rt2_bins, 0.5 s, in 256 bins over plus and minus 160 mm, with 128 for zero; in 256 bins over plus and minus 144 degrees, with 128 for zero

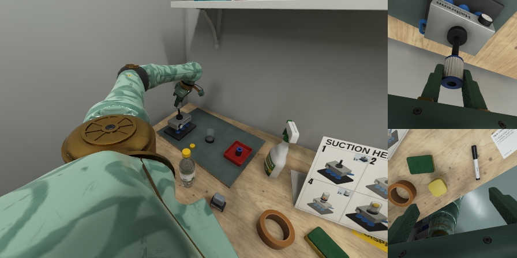R 465 -148 297, 0 0 -100, 9 -100 0, 110. L 320 737 205, -24 37 -90, -83 -55 0, 29. Base. Head 62 41. Camera 69 75 617, 36 67 -65, 88 -47 0

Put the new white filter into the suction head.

0 128 128 128 128 128 128 0 128 127 114 128 128 128 253 128 128 128 128 128
